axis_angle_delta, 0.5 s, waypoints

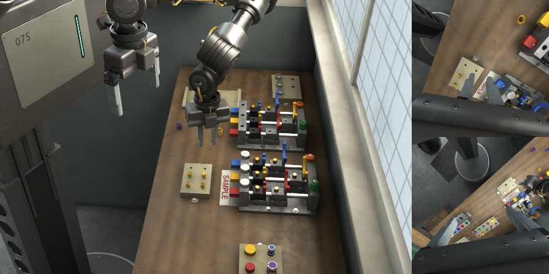R 312 43 406, 0 0 -100, 0 100 0, 110. L 325 297 112, 0 1 -100, 70 71 0, 27. Base. Camera 875 -576 964, -42 65 -63, 84 54 0

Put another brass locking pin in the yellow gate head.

right position: 0.0 -0.1 0.0; rotation: 1.00 -0.06 -0.05 0.1
left position: -1.1 -7.1 -4.3; rotation: -0.03 0.01 -1.00 17.3
base: 0.0 0.0 0.0
